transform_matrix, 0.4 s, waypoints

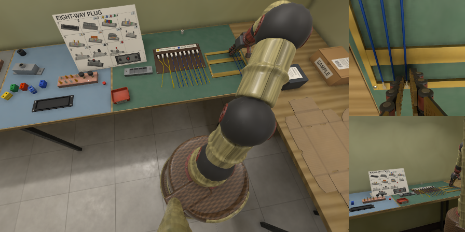R 538 -536 27, 44 -15 -88, 31 95 0, 10. Base. Camera 29 157 737, 37 -20 -91, -47 -88 0
matrix: -0.841 0.310 0.444 0.538 0.274 0.951 -0.146 -0.536 -0.468 -0.001 -0.884 0.027; gripper: 0.010
base: 0.000 0.000 0.000

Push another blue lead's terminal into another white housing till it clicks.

matrix: -0.842 0.309 0.442 0.538 0.273 0.951 -0.145 -0.536 -0.465 -0.001 -0.885 0.025; gripper: 0.000
